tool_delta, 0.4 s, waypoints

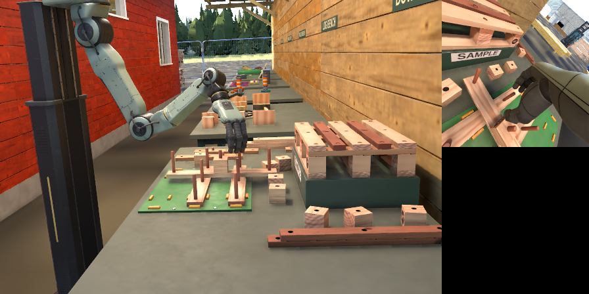R 35 317 1398, 0 100 0, 38 0 -92, 61, tips 20 16 149, 27 96 150, 5 97 150, -17 97 146. Base. Camera 459, -1 22 97, 100 5 0

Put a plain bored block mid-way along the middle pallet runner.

R536553518499500450501t500500500i500499500m500499500r500500500 B500500500
